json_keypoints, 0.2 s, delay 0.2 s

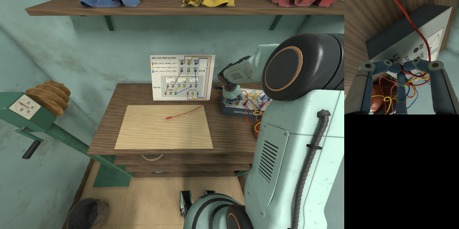R 554 -174 1006, 22 -50 -84, 36 -76 55, 8, tips 0 -10 130, 13 5 133, -12 6 133. Base. Camera 47 209 1521, 60 -1 -80, -1 -100 0
{"arm": {"points": [527.2, -114.5, 1106.9, 548.5, -163.6, 998.6, 558.8, -185.1, 1014.1], "thumb": [0.0, -10.3, 129.9], "index": [12.6, 4.7, 133.1], "middle": [-11.6, 5.5, 132.6]}, "base": [0.0, 0.0, 0.000]}

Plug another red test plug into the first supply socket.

{"arm": {"points": [525.7, -113.4, 1106.0, 548.6, -165.7, 999.9, 555.9, -180.8, 1010.9], "thumb": [0.0, -8.3, 128.8], "index": [3.6, 2.7, 127.1], "middle": [-1.6, 1.6, 125.6]}, "base": [0.1, 0.0, 0.000]}
